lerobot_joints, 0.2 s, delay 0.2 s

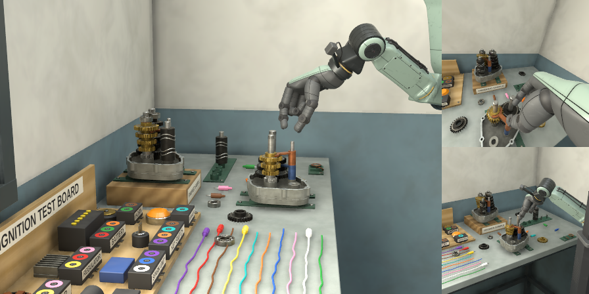R joints -67 -19 139 -34 -90 81, 318 277 197, 13 40 -91, 96 -26 2, 13, tips 19 34 149, 21 79 150, 8 52 89, -13 48 80. Torso joints 788. Base. Camera -426 1607 457, 57 -79 -21, -81 -59 0
{"j1.pos": -66.9, "j2.pos": -18.8, "j3.pos": 139.1, "j4.pos": -34.4, "j5.pos": -90.2, "j6.pos": 80.7, "grip.pos": 11, "thumb_x.pos": 19.1, "thumb_y.pos": 33.6, "thumb_z.pos": 148.9, "index_x.pos": 20.6, "index_y.pos": 79.0, "index_z.pos": 150.1, "middle_x.pos": 8.4, "middle_y.pos": 52.3, "middle_z.pos": 88.9, "ring_x.pos": -13.4, "ring_y.pos": 48.5, "ring_z.pos": 79.7, "t1.pos": 788.3, "forward.pos": 0.0, "left.pos": 0.0, "turn_left.pos": 0.0}

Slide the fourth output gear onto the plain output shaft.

{"j1.pos": -65.4, "j2.pos": -18.0, "j3.pos": 139.6, "j4.pos": -33.7, "j5.pos": -90.5, "j6.pos": 78.9, "grip.pos": 11, "thumb_x.pos": 19.3, "thumb_y.pos": 32.9, "thumb_z.pos": 148.1, "index_x.pos": 20.1, "index_y.pos": 79.4, "index_z.pos": 150.5, "middle_x.pos": 8.3, "middle_y.pos": 52.5, "middle_z.pos": 88.9, "ring_x.pos": -13.4, "ring_y.pos": 48.4, "ring_z.pos": 79.1, "t1.pos": 788.3, "forward.pos": -0.1, "left.pos": 0.0, "turn_left.pos": 0.0}
